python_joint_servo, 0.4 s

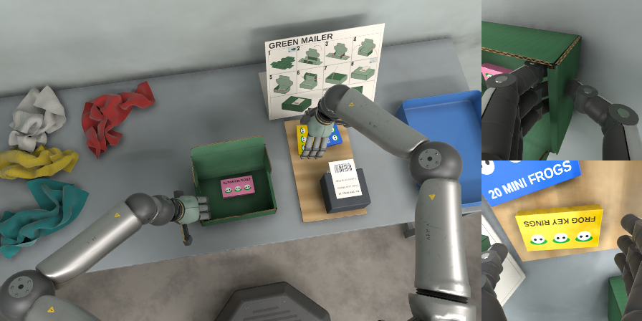R joints 96 21 -127 61 -53 26 -34, 670 -197 60, 2 15 -99, -99 14 0, 118, tips 0 -69 145, 23 67 146, 0 67 147, -23 67 147. L joints 87 55 -110 112 -47 -4 52, 493 175 56, 13 -37 -92, 5 93 -37, 5, tips 0 12 144, 23 -9 147, 0 -10 146, -23 -9 146. Torso joints 750. Base. Camera 218 104 1302, 31 -6 -95, -17 -99 0
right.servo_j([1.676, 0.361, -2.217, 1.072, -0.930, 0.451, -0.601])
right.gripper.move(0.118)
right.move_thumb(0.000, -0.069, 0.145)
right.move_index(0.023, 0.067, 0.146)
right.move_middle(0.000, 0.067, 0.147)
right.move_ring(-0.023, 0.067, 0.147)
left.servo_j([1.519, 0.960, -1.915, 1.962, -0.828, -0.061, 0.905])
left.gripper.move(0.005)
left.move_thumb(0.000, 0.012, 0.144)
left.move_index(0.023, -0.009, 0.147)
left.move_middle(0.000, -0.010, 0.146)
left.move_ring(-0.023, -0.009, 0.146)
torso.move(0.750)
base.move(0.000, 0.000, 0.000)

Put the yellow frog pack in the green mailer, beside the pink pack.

right.servo_j([1.600, 0.357, -2.177, 1.024, -0.929, 0.408, -0.639])
left.servo_j([1.518, 0.964, -1.915, 1.964, -0.824, -0.059, 0.902])
left.gripper.move(0.000)
left.move_thumb(0.000, -0.012, 0.132)
left.move_index(0.023, 0.007, 0.139)
left.move_middle(0.000, 0.003, 0.139)
left.move_ring(-0.023, 0.009, 0.136)
